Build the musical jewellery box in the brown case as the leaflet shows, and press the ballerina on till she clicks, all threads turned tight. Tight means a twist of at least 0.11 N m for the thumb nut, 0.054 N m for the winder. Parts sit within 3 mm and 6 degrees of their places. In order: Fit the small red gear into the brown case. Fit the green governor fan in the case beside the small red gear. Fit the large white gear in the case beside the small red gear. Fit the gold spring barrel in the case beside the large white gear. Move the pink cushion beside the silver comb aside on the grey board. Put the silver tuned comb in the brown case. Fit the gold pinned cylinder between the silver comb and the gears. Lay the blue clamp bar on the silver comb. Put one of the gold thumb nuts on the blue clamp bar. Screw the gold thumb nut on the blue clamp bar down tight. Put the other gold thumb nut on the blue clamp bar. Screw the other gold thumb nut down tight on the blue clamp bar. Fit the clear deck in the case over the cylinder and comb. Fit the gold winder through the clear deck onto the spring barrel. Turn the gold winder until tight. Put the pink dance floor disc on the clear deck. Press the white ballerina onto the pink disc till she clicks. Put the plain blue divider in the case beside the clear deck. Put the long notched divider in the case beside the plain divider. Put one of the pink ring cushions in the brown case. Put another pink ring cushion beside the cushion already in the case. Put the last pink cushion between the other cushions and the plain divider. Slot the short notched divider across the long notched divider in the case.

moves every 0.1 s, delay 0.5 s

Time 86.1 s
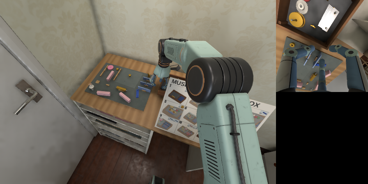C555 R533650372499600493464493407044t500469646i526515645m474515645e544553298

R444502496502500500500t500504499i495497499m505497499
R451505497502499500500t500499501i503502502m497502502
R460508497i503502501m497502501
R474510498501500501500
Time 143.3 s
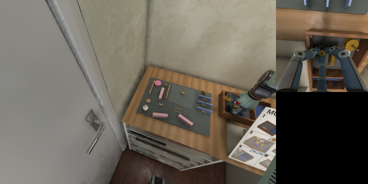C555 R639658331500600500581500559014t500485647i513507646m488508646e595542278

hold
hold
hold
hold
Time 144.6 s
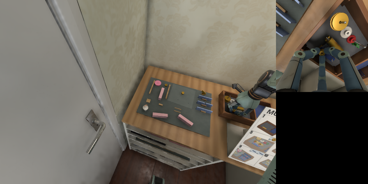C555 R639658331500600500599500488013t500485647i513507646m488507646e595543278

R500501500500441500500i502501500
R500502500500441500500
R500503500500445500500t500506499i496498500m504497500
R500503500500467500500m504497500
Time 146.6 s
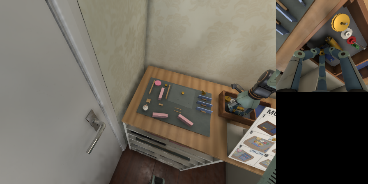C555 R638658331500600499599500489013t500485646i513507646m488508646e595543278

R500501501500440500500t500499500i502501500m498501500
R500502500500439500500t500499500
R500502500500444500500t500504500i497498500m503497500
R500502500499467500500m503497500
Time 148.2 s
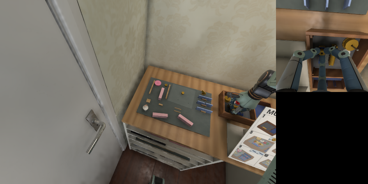C555 R638658331500600500581500559013t500485646i513507646m488508646e595542278

R500497500500453500500t500499500i501500500m499501500
R500497500500442500500t500497500i503501500m498502500
R500497500500440500500
R500498500500440500500
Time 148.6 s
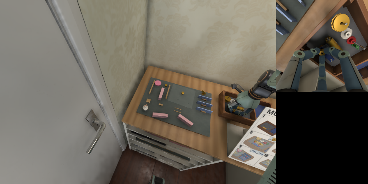C555 R639658331500600499599500489013t500485646i513507646m488508646e595543278

R500500500500441500500t500499500m498501500
R500502500500440500500i501501500
R500503500500445500500t500504501i497499501m503497501
R500503500500467500500m503497501
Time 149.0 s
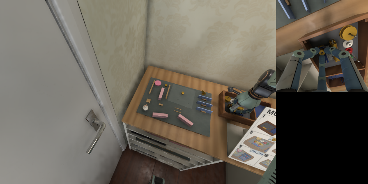C555 R639657331500600499585500553017t500483646i514508646m486509646e595542277

R500502500499495500500t500505500i496498500m504497500
R500501500500523500500t500500499i495497500
R500501500500544500500t500504498i496497498m505497497
R500501500500556500500t500508496i492496495m509494495
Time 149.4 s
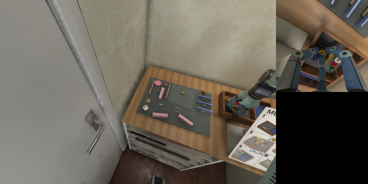C555 R639657331500600500523500597020t500482646i516509646m485510646e595542277

R500501500500559500500t500511496i488495493m512492493
R500500500500559500500t500510496
R500500500500559500500
R500500500500560500500
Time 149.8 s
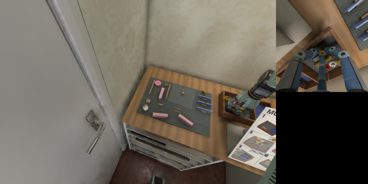C555 R639658331500600500509500600015t500484647i514508647m487508647e595542278

R500500500501556500500
R500500500501535500500
R500500500500513500500
hold
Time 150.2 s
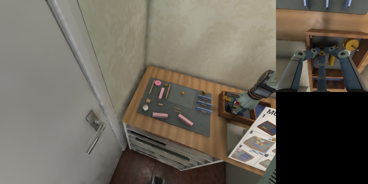C555 R638658331500600499581500559013t500486647i513507646m488508647e595542278

hold
hold
hold
Ri488496494m511491494
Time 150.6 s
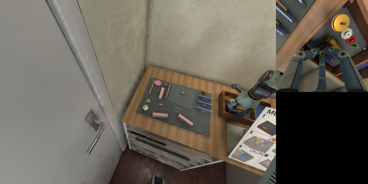C555 R638658331500600500599500487013t500486647i513507646m488508647e595542278

R500501500
hold
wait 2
R500500500500496500500t500506497i491497496m508494495
R500499500500476500500t500502499i497499499m503498499
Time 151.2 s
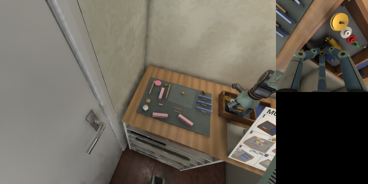C555 R638658331500600500599500487013t500486647i513507646m488508647e595542278

R500498500500454500500t500499500i501500500m499501500
R500497500500443500500t500497500i503501500m498502500
R501497500500440500500t500496500i504501500m497502500
R501499500500440500500
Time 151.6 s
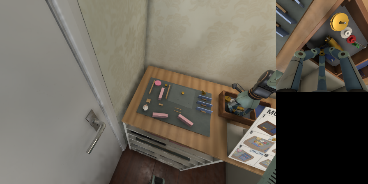C555 R638658331500600500599500488013t500486647i513507646m487507647e595542278

R500501500500441500500m498501500
R500502500500441500500
R500502500500444500500t500506500i495497500m506497499
R500502500500467500500
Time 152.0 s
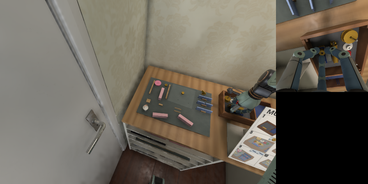C555 R638657331500600500585500553018t500483647i514509647m485508647e595542277

R500502500500494500500t500506500
R500501500500523500500t500502499i498499499m501500499
R500501500500545500500t500505497i494497496m505497497
R500501500500556500500t500508496i490494494m509494495
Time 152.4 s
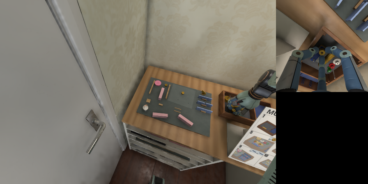C555 R639658331500600500513500599022t500481647i516509647m483509647e595542277

R500501501500559500500t500510495i488493493m511493494
R500501501500560500500
R500500500500560500500m509493495
R500500500500560500500i489494495
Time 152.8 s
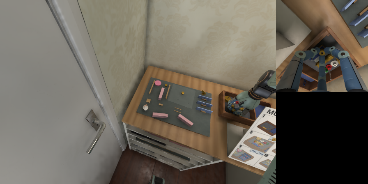C555 R639658331500600500518500598015t500485647i514508647m487508647e595542278

R500501501500555500500
R500500501500535500500
R500500500500509500500t500507497i492495496m508495496
R500499500500478500500t500502499i497498499m503498499
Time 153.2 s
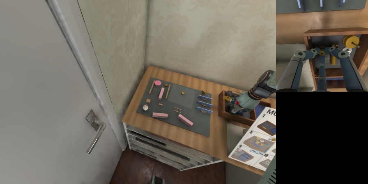C555 R639658331500600500587500549013t500486647i513507646m488507646e595543278

R500498500500453500500t500499500i501500500m499501500
R500497500500442500500t500497500i503501500m498502500
R500497500500440500500t500497499i504501499m498502499
R500499500500440500500
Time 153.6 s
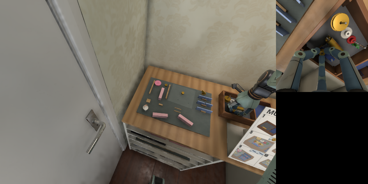C555 R638658331500600499599500489013t500486647i513508646m487507646e595543278

R500501500500441500500t500498500i502501500
R500502500500441500500m499501500
R500502500500445500500t500504501i497498501m503499501
R500502500500467500500i496498500
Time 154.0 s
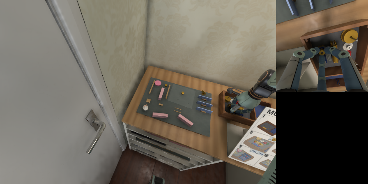C555 R638657331500600499585500553018t500483647i514508647m485508647e595542277

R500502500500494500500t500505500i495498500m504498500
R500501500500523500500t500501500i495497500m505497500
R500501500500545500500t500503499i498499499m502498499
R500501500500556500500t500506497i494497496m506495496
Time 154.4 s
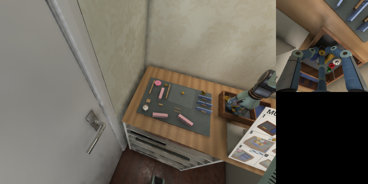C555 R638658331500600500503500600021t500482647i516509647m484509646e595542277

R500501500500559500500t500510496i490496494m510493494
R500501500500560500500t500510495i488495494m511492493
R500500500500560500500m510492494
R500500500500559500500
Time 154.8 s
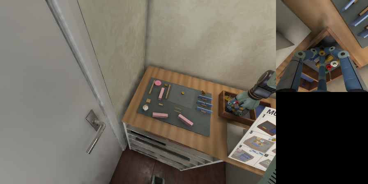C555 R638658331500600500518500598015t500484647i514507648m487508648e595542278

R500500500500555500500
R500500500501535500500
R500500500501509500500t500507497i492496496m508494496
R500499500500478500500t500502499i497499499m503498499
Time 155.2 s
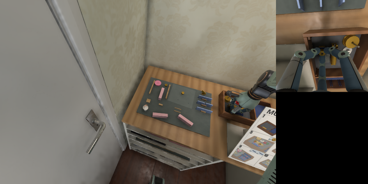C555 R638658331500600499587500549013t500486647i513507646m488508646e595542278

R501498500500453500500t500499500i501500500m499501500
R500497500500443500500t500497500i503501500m498502500
R500496500500440500500t500497500i504501500m497502500
R500498500500440500500m498502500
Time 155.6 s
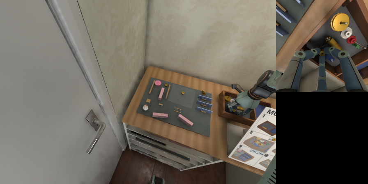C555 R638658331500600500599500488013t500486647i513507646m488508646e595542278

R500501500500440500500t500498500i501501500m498501500
R500502500499441500500
R500502500499445500500t500506500i495498500m504496500
R500502500500466500500t500506500
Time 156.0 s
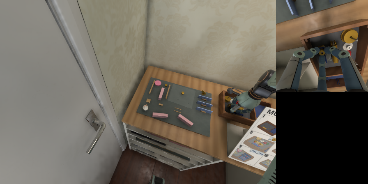C555 R638657331500600500585500553018t500483647i515508646m486509647e595542277

R500502500500494500500t500506500m505497500
R500502500500523500500t500502499i499499499m502499499
R500502501500545500500t500505497i495497497m506497497
R500501500500556500500t500508496i490495495m509494495
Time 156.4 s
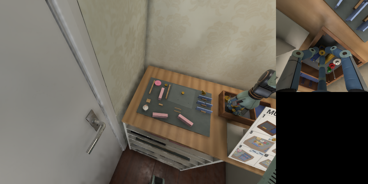C555 R638658331500600499513501599022t500481647i516509647m484510647e595542277

R500501500500560500500t500511495i488494494m511492494
R500501500500560500500
R500501501500560500500m510492494
R500501501500559500500
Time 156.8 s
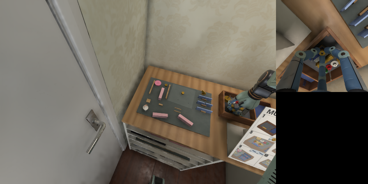C555 R639658331500600500517500598015t500485648i514507647m487508647e595542278

R500500500500555499500
R500500500500535499500
R500501500500513500500
hold
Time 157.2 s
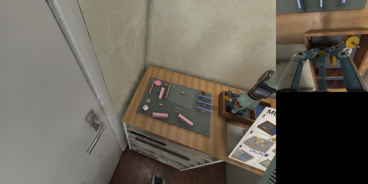C555 R638658331500600499587501549013t500486647i513507646m488508647e595543278

hold
hold
R501500500500495500500t500507497i492496496m508494496
R501499500500475500500t500502499i497498499m503498499
